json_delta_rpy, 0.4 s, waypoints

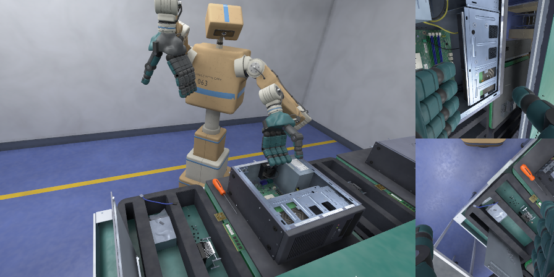R 630 23 614, 0 0 -100, 0 100 0, 156, tips 0 -96 181, 43 93 184, 14 93 184, -14 93 184, -43 93 184. L 535 518 395, 51 50 -70, 48 51 71, 84, tips 0 57 181, 43 -53 184, 14 -53 184, -14 -53 184, -43 -53 184. Camera 1391 484 885, -82 -30 -49, -38 92 9

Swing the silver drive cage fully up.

{"right": {"position": {"x": 0.3, "y": 0.3, "z": -0.4}}, "left": {"position": {"x": 31.7, "y": 39.4, "z": -59.9}, "rotation": {"roll": 2.7, "pitch": -2.7, "yaw": 0.4}, "thumb": {"thumb_x": 0.0, "thumb_y": 0.9, "thumb_z": 0.0}, "index": {"index_x": 0.0, "index_y": -0.3, "index_z": 0.0}, "middle": {"middle_x": 0.0, "middle_y": -0.3, "middle_z": 0.0}, "ring": {"ring_x": 0.0, "ring_y": -0.3, "ring_z": 0.0}, "little": {"little_x": 0.0, "little_y": -0.3, "little_z": 0.0}}}
